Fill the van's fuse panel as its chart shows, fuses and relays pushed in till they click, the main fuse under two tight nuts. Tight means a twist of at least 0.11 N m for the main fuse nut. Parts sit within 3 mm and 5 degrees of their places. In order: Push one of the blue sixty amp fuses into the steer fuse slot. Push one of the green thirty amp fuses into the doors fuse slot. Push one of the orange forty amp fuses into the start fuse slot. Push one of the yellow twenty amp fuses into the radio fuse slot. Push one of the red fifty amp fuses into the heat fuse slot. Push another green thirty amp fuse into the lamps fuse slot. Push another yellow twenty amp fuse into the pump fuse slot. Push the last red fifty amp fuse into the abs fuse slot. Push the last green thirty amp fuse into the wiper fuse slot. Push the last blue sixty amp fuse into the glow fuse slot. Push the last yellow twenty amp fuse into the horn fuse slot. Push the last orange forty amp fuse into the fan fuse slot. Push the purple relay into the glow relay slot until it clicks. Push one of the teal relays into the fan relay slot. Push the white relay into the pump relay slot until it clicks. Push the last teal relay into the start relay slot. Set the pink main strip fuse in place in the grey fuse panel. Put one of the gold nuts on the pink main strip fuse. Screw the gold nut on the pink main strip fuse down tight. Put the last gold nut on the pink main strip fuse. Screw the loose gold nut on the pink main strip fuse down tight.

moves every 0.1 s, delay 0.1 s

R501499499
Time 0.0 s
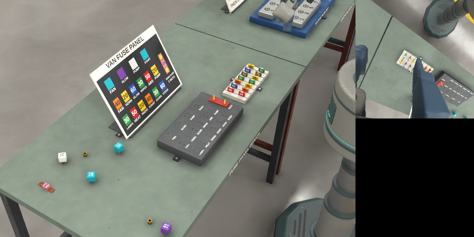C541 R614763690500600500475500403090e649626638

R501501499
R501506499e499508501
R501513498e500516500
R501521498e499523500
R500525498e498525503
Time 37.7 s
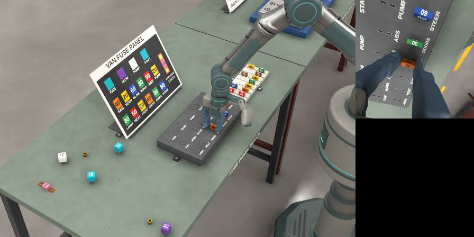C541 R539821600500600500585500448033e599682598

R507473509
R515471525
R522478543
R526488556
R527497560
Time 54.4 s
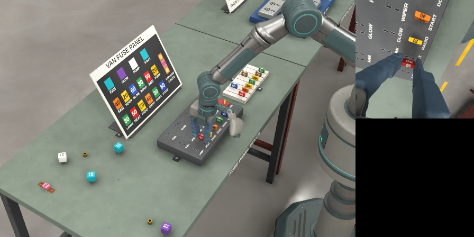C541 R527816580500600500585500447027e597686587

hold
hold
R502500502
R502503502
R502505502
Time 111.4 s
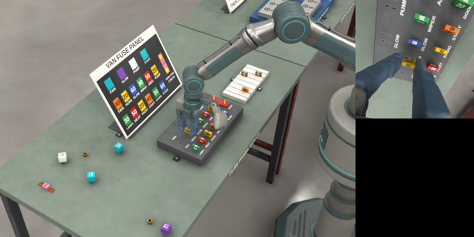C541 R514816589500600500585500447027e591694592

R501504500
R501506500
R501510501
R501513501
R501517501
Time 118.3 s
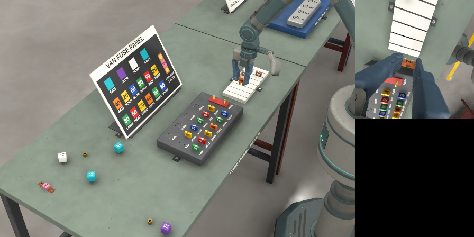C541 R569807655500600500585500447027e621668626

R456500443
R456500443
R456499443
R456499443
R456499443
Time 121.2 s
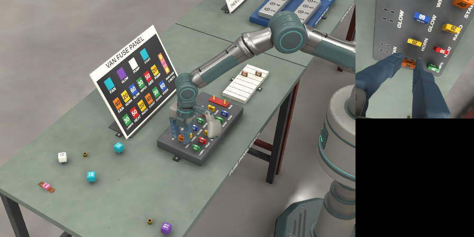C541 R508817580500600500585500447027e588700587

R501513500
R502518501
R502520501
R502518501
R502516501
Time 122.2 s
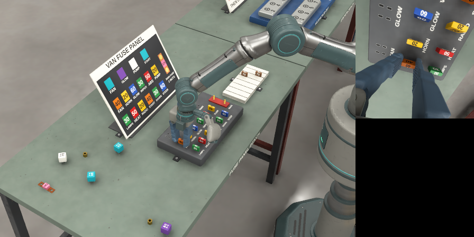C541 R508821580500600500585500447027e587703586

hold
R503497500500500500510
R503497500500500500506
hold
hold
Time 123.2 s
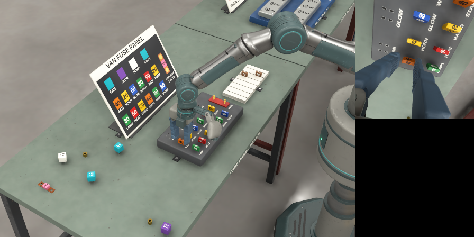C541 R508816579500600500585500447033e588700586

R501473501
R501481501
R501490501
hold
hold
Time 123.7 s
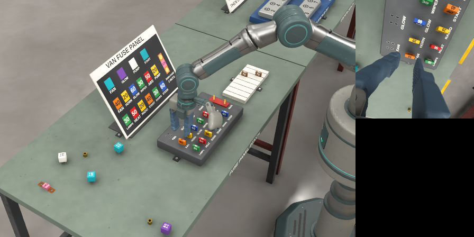C541 R508807580500600500585500447033e591695587

hold
B501502500
B506508500
B512518500
R500500499 B519528500
B525537500
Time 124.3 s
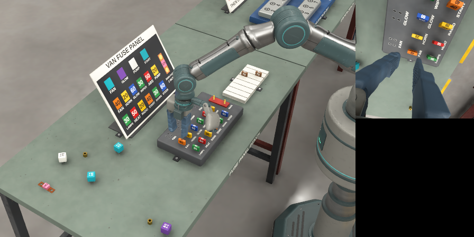C541 R503807575500600500585500447033e586695582

B530544500
B535550500
B538555500
B540559500
B541560500
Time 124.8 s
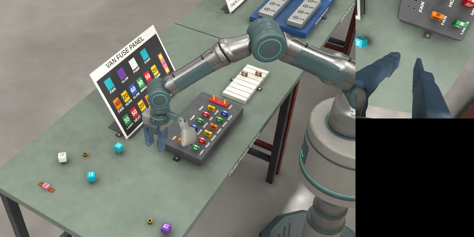C541 R482807557500600500585500447033e568695567

B541560500
B540558500
B537554500
B533549500
B528542500
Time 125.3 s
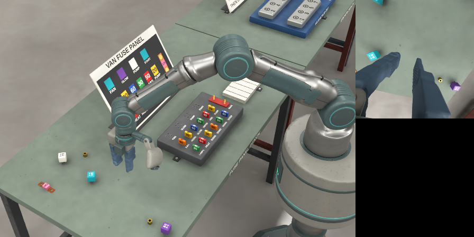C541 R456807534500600500585500447033e541695544

B523534500
B517525500
B511516500
hold
hold
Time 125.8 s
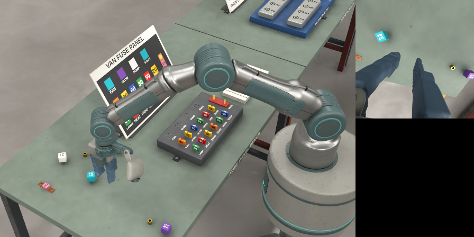C541 R443807523500600500585500447033e527694531

hold
hold
hold
R509499493500507500500
R520498486500516500504
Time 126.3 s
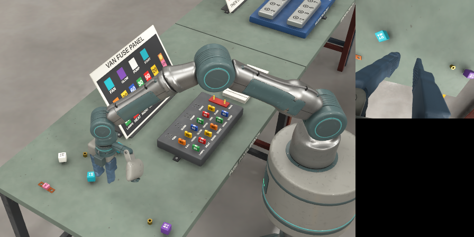C541 R444807523500600500583500445033e527694530

R534497474500528500500
R543498466500537500500
R549499460500542500500
R551499459499544500500
R552499459499545500500
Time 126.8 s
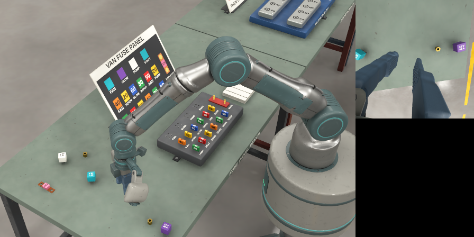C541 R462807508500600501543501410037e535684524

R551499460499545500500
R550503460499545500500
R547509462499542500500
R536521472499531500500
R523530483500519499500
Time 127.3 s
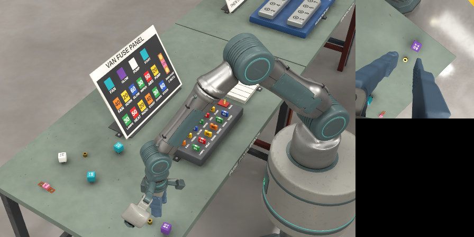C541 R487811487499600500466500406037e547675511

R510530493500509499500
R504521498
R502509501
R502502501
hold
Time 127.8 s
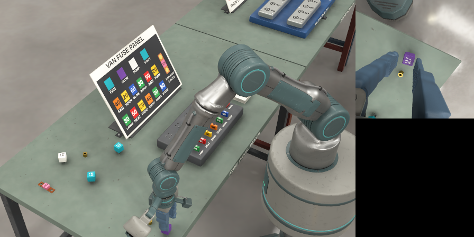C541 R490821485500600501458501409037e543680508

hold
hold
R500503502
R499508502499501500500
R499516502
R500519501
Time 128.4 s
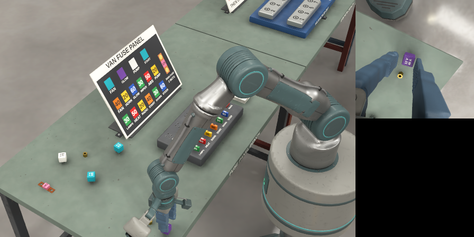C541 R489823485500600500458500409037e542681508

R501516501
R501508500500500501462
hold
hold
R501499500500500500500
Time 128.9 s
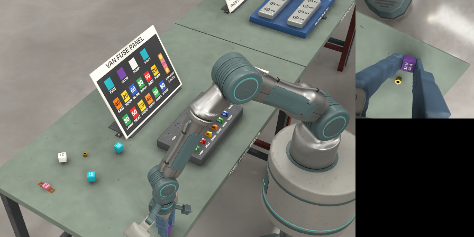C541 R489829485500600500458500409026e539685507

R500497501
R501487501
R501474502
R503457509500497500500
R503448520500493500500
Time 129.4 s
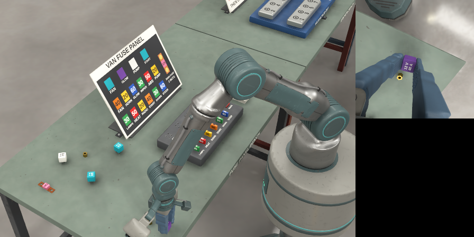C541 R489823485500600500458500409026e541682507

R506454539500487500500
R507469555500482499500
R508485565501478499500
R508494568501477500500
R509499569501476500500
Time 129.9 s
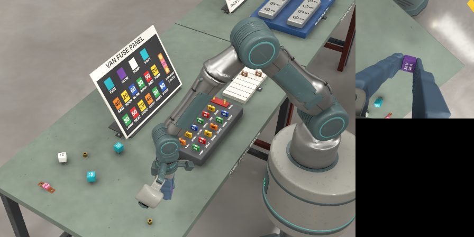C541 R492806508500600499485499401026e551668522

R509500569501476500500
R509500569501476500500
R509500570501477500500
R509499570501477500500
R509499570501477500500
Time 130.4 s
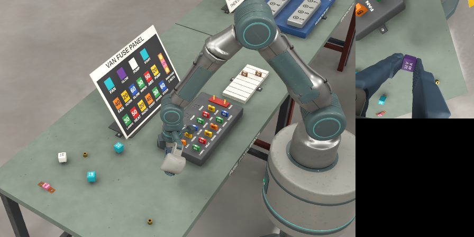C541 R496807542500600499525499403026e553665539

R509499569502476500500
R509500569502476500500
R509500569502476500500
R508500570501477500500
R508500570501477499500
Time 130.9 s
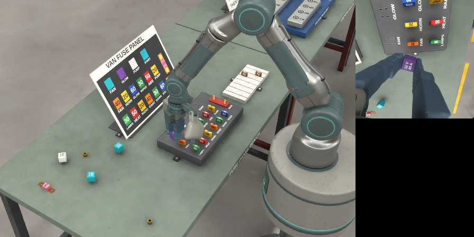C541 R501807580500600499565499424026e555666560

R508501567501477499500
R507508556502480500500
R506516542502485500500
R504521523502492500500
R501519509501497500500
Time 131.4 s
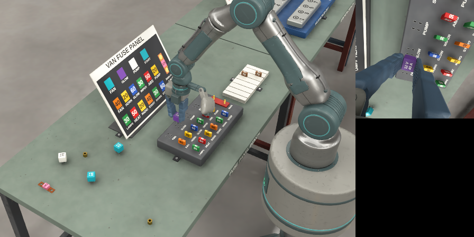C541 R504811604500600499584499446026e555670573

R500511500
hold
R501499499
hold
hold
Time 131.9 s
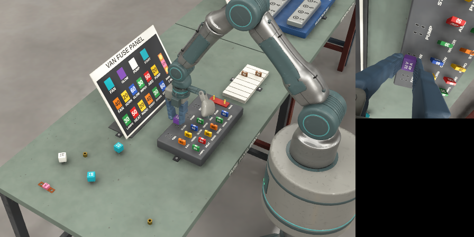C541 R504815605500600500585500447026e553673575

R500499499
hold
R499499497
hold
hold
hold
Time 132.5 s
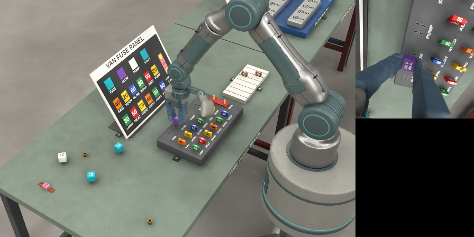C541 R503815604500600500585500447026e553674575

R503498501
R504498502
R504500501501500501500
R502502500
R501504499
R500506499
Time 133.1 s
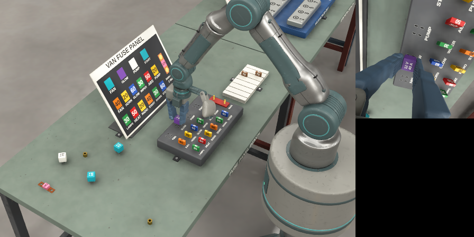C541 R504816605499600500585501447026e553673576

R501509499
R501512499
R501516499
R501520499
R500519499
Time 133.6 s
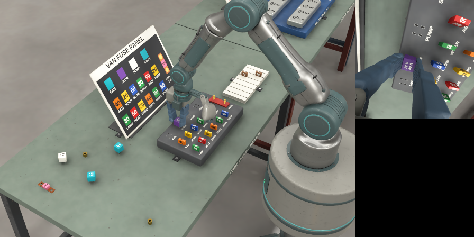C541 R504819605498600501585502447026e551676577

R501517499
R501507499
R501500499
R501498499
hold
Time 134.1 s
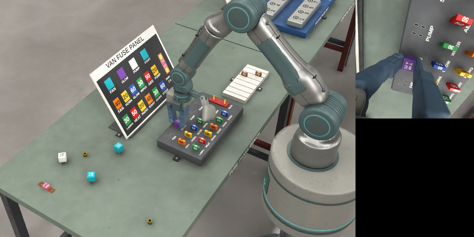C541 R504820605499600501585501447026e551676577

hold
R501498498500500500510
R501498498500500500507
hold
R501498499
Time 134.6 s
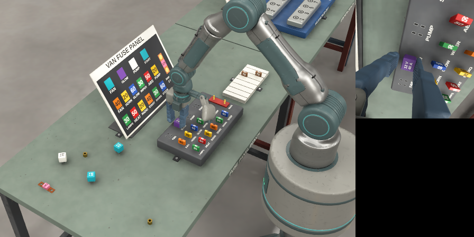C541 R504820605500600501585501447033e551676577

R501497500
R501491500
R501483499
R501474499500500500500
R501471499
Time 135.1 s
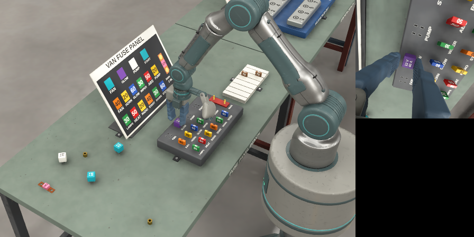C541 R504814605500600501585501447033e554672575

R501475499
R500482499
R500491499499500499500
R500496499
hold
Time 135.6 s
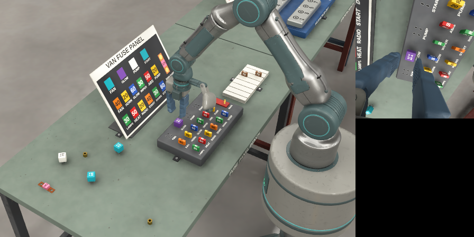C541 R504807605500600500585499447033e557669573

hold
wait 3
R502499499
hold
hold
hold
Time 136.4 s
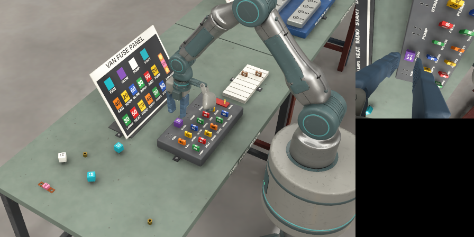C541 R505807605500600500585499447033e557669573

B502502500
B506509500
B513519500
B521530500
B528539500
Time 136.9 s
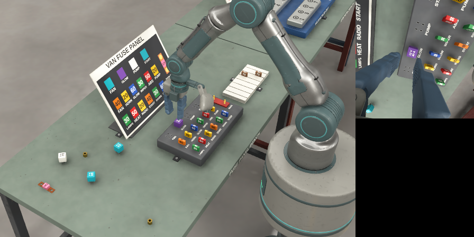C541 R499807600500600499585500447033e551669568

B533547500
B537552500
B540556500
B541557500
B540557500
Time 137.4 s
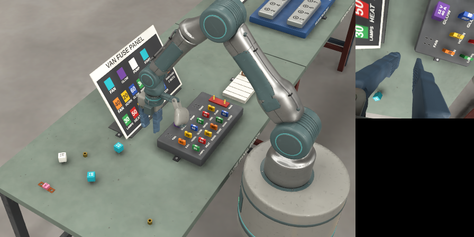C541 R474807580500600500585499447033e527669548

B538555500
B535550500
B531543500
B525534500
B518525500
